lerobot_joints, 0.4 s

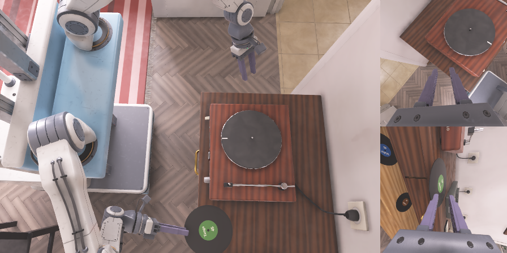R joints 68 86 123 -55 -90 70, 592 -423 38, 95 -15 -29, 27 -13 95, 26. L joints 1 43 100 46 27 92, 804 116 179, 29 -32 -90, -73 -68 0, 30. Torso joints 793. Camera 619 -337 1045, -2 28 -96, 100 3 -1
{"right_j1.pos": 67.8, "right_j2.pos": 86.3, "right_j3.pos": 123.2, "right_j4.pos": -55.0, "right_j5.pos": -89.8, "right_j6.pos": 70.2, "right_grip.pos": 33, "left_j1.pos": 1.0, "left_j2.pos": 42.8, "left_j3.pos": 100.2, "left_j4.pos": 45.8, "left_j5.pos": 26.8, "left_j6.pos": 92.3, "left_grip.pos": 38, "t1.pos": 792.7}

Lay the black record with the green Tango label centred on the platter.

{"right_j1.pos": 78.8, "right_j2.pos": 101.3, "right_j3.pos": 101.2, "right_j4.pos": -78.6, "right_j5.pos": -93.5, "right_j6.pos": 68.5, "right_grip.pos": 33, "left_j1.pos": 1.0, "left_j2.pos": 42.8, "left_j3.pos": 100.1, "left_j4.pos": 45.7, "left_j5.pos": 26.8, "left_j6.pos": 92.4, "left_grip.pos": 38, "t1.pos": 792.8}
